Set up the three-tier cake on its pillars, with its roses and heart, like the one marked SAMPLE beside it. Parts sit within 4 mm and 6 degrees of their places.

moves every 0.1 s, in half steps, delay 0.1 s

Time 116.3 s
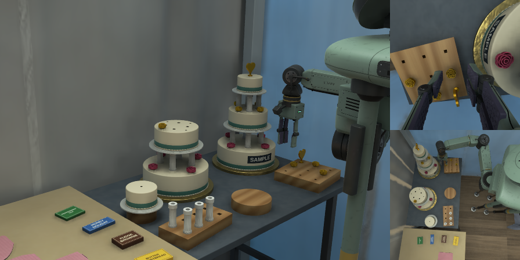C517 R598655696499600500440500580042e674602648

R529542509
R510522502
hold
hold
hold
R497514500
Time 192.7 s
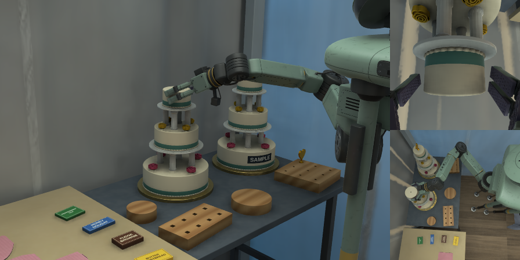C517 R493604663426547548446500416108e621596666

R518502490
R536496478
R556490463
R565490455
R559492460e537498493
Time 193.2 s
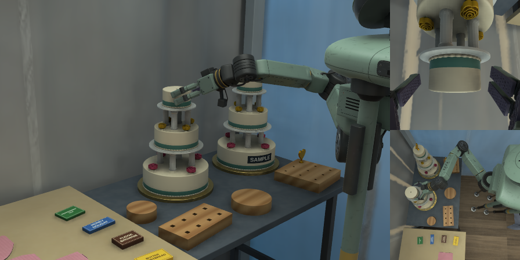C517 R502603658426547548446500416108e629594665

R542494472
R520498487
hold
hold
hold
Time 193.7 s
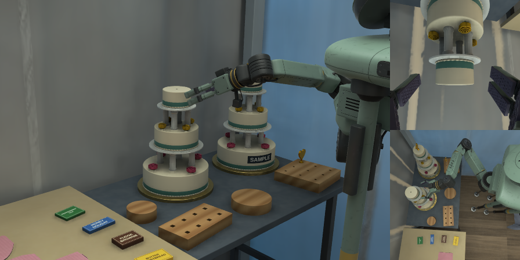C517 R510602653426547548446500416108e633595665

R508504503493506498460
R518506505486514499460
R533510510476522500460
R545516514467530503460
R553520517462538505460
